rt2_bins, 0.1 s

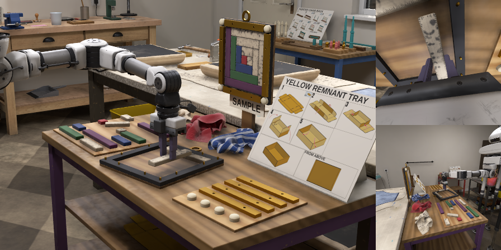R 662 -315 64, 0 -1 -100, 20 -98 0, 31. Base. Camera -234 -1726 642, 54 79 -28, 83 -57 0

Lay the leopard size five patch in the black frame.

0 129 127 128 128 128 128 255 128 128 128
